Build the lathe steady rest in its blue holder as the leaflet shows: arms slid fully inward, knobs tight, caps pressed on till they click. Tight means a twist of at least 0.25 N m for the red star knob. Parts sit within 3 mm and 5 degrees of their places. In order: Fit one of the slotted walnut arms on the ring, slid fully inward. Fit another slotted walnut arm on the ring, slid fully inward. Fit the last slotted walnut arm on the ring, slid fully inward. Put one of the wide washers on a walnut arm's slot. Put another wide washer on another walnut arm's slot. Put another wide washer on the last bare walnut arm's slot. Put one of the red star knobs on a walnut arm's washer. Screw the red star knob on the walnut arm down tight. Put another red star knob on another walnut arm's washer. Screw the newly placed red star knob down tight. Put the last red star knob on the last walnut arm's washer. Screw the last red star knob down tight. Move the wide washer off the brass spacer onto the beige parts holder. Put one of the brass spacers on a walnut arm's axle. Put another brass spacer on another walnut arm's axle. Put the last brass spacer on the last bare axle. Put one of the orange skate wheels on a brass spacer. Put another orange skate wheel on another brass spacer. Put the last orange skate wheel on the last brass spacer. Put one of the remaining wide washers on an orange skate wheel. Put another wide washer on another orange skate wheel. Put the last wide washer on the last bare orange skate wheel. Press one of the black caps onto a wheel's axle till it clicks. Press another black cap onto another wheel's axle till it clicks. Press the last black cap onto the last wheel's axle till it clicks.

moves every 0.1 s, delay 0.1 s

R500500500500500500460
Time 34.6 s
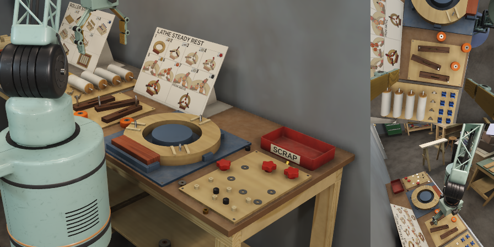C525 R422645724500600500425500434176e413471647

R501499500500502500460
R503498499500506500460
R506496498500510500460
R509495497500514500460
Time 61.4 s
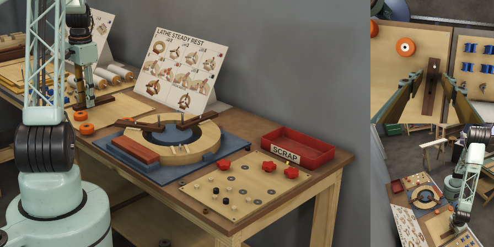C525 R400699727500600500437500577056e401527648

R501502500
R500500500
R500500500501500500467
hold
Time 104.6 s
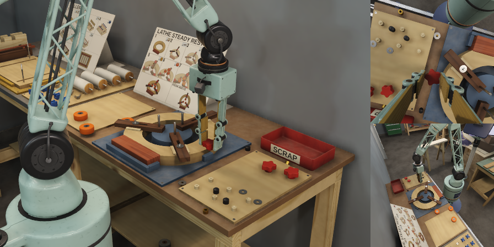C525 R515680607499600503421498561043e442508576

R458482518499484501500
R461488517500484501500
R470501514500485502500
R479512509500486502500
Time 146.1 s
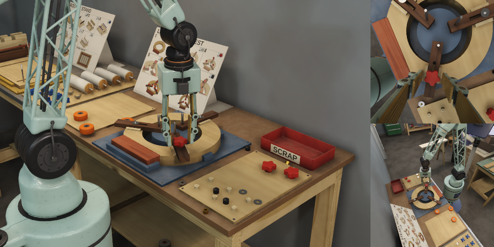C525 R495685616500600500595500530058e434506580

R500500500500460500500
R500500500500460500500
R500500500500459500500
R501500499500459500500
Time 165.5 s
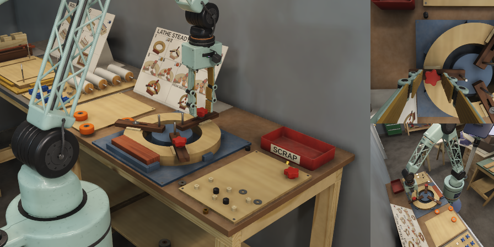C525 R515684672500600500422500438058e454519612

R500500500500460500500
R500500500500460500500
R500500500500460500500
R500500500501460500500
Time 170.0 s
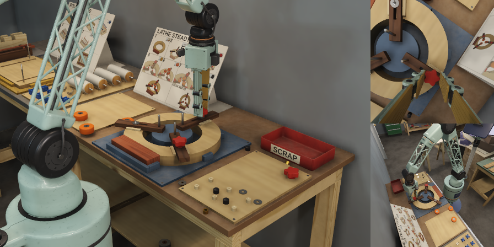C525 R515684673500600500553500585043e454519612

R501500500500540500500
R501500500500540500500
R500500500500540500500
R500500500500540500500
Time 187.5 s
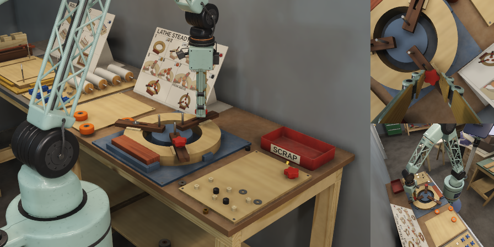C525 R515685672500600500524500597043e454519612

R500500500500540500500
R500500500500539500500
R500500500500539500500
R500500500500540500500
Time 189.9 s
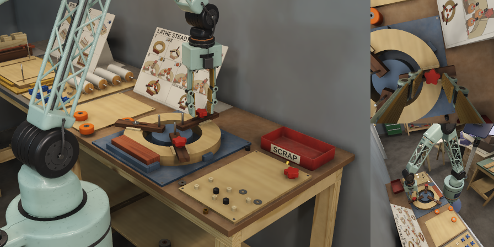C525 R515685672500600500585500553058e454519612

R500500500500460500500
R500500500500459500500
R500500500500460500500
R500500500500460500500
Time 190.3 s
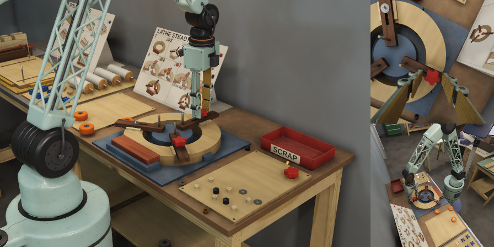C525 R515685672500600500538500593058e454519612

R500500501500460500500
R500500501500459500500
R500500500500459500500
R500500500500460500500
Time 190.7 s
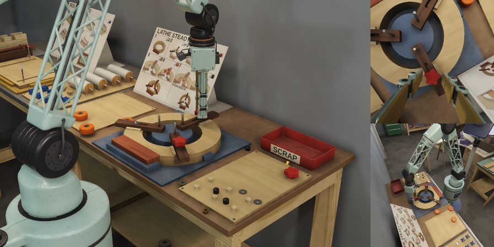C525 R515685672500600500476500597058e454519612

R500500500500460500500
R500500500500460500500
R500500500500460500500
R499500500500459500500
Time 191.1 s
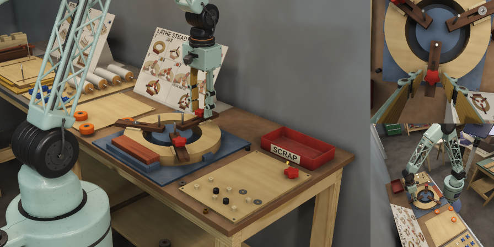C525 R515685672500600500429500571058e454519612

R499500500500459500500
R500500500500460500500
R500500500500460500500
R500500500500460500500
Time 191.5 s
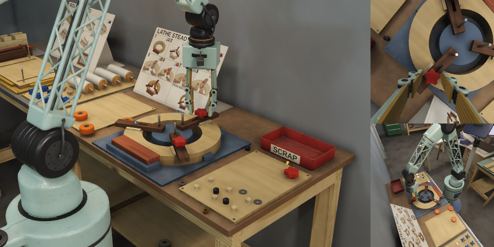C525 R514685672500600500401500516058e454519612

R500500500500459500500
R500500500500459500500
R500500500500460500500
R500500500500460499500
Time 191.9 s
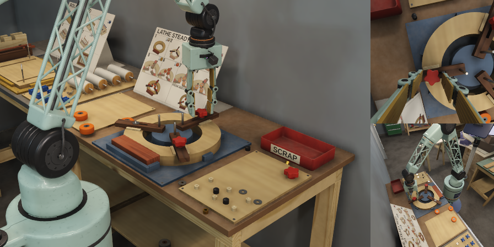C525 R514685672500600500411500455058e454519612

R500500501500459499500
R499500501500459500500
R500500500500460500500
R500500500500461500500
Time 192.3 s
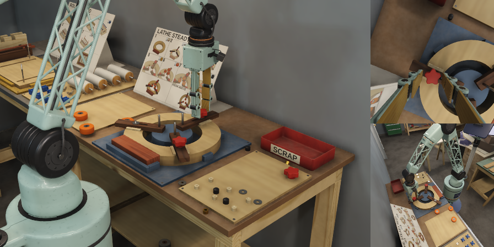C525 R514685673500600500461500408058e454519612

R500500500500461500500
R500500500500461500500
R500500500500462500500
R500500500500469500500
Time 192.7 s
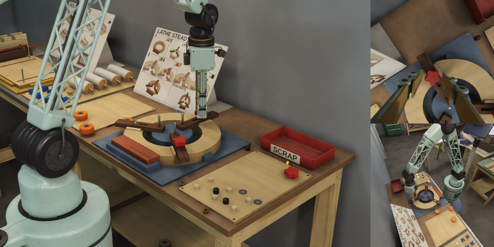C525 R514685672500600500513500401058e454519612

R500500500500484500500
R500500500
hold
hold
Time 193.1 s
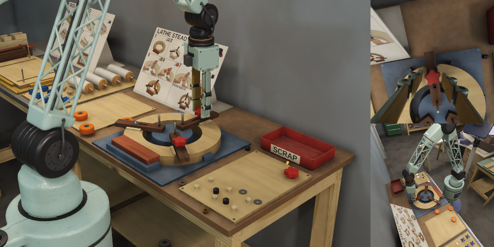C525 R514685672500600500541500409058e454519612

R500500500500499500500
R500500500500497500475
hold
hold
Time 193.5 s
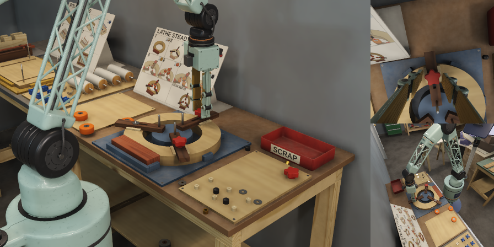C525 R514685672500600500543500410058e454519612

hold
hold
hold
R500500500500503500500
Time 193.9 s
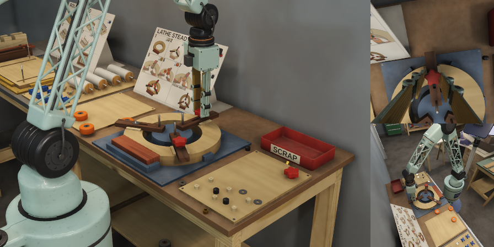C525 R514685672500600500543500410043e454519612

R500500500500517500500
R500500500500532500500
R500500500500539500500
R500500500500540500500
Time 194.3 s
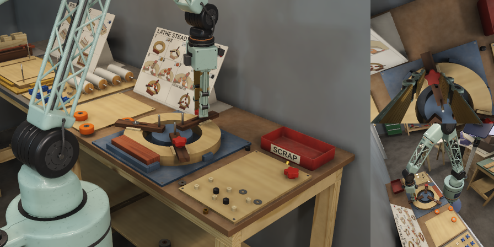C525 R514685673500600500519500402043e454519612

R501500500500539500500
R501500500500539500500
R500500500500540500500
R500500500500540500500
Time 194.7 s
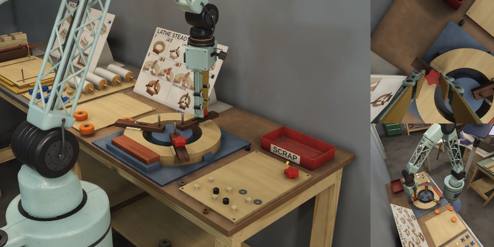C525 R515685672500600500460500408043e454519612

R500500500500539500500
R500500500500539500500
R500500499500540500500
R500500499500540500500
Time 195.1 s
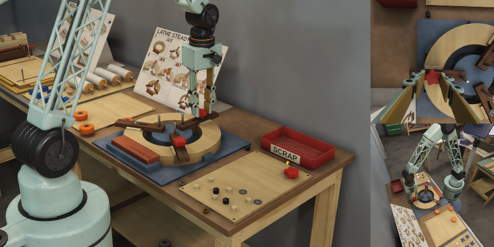C525 R515685672500600500415500448043e454519612

R500500499500540500500
R500500499500539500500
R500500499500539500500
R500500499500540500500
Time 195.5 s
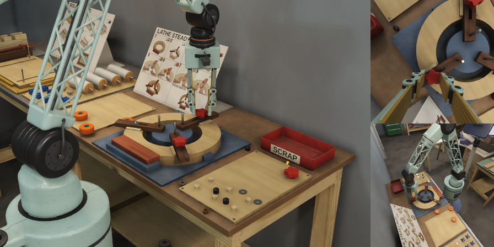C525 R515685672500600500401500514043e454519612

R500500500500540500500
R500500500500539500500
R500500500500539500500
R500500499500540500500
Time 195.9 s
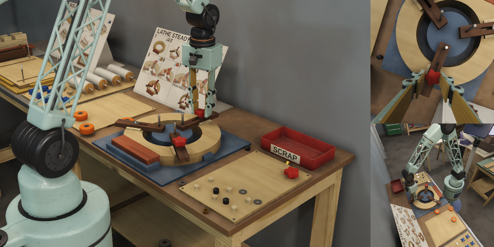C525 R515685672500600500422500563043e454519612

R500500500500540500500
R499500500500540500500
R499500500500540500500
R499500500500539500500
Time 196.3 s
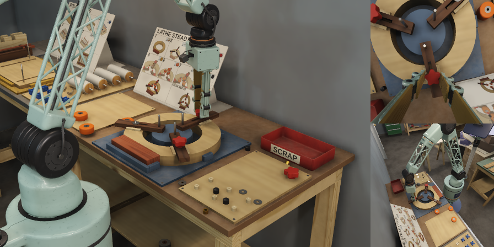C525 R515685672500600500480500598043e454519612

R500500500500539500500
R499500500500540500500
R499500500500540500500
R499500500500539500500
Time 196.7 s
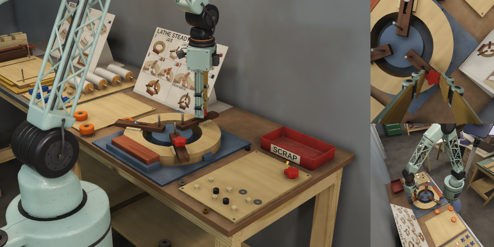C525 R514685672500600500533500595043e454519612

R499500500500539500500
R499500500500540500500
R500500500500540500500
R500500500500540500500
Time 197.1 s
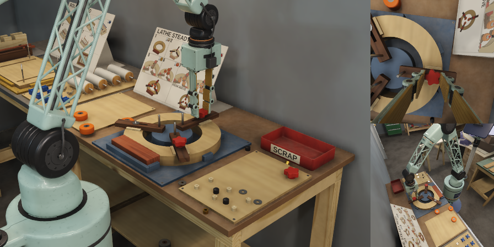C525 R514685672500600500581500559043e454519612

R500500500500538500500
R500500501500535500500
R500500501500534500500
R500500500500535500500
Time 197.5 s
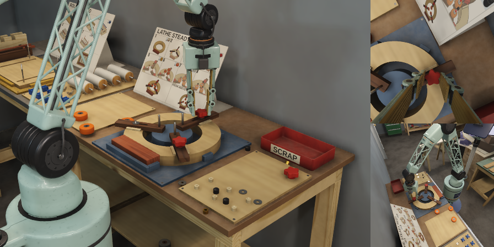C525 R514685672500600500600500506043e454519612

R500500500500527500500
R500500500500513500500
hold
hold
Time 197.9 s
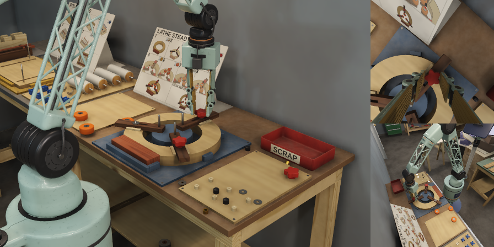C525 R514685672500600500596500471044e454519612

R500500500500510500500
R500500500500516500500
R499500500500512500500
hold
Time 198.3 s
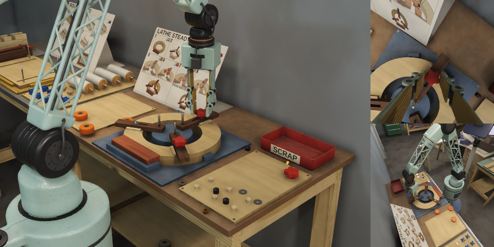C525 R514685672500600500592500461044e454519612

hold
R499500500500501501514
hold
hold
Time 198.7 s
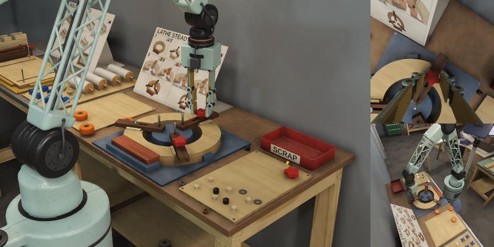C525 R515685672500600500590500457044e454519612

hold
R500498500500500500508
R500490500
R501480499500498500500
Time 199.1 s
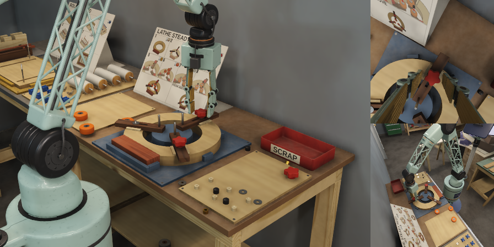C525 R514685672500600500590500457066e454519612

R505476494500491500500
R510477489500485500500
R516484482500482500500
R520491475500481500500
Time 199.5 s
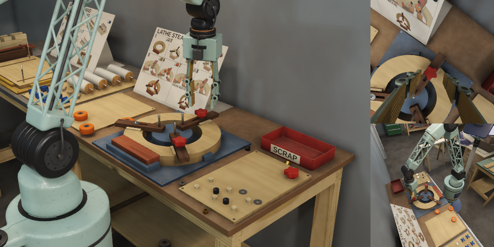C525 R516676670500600500595500468066e450516607

R525499470499481500500
R528503467499481500500
R529505467499481500500
R529504466499481499500
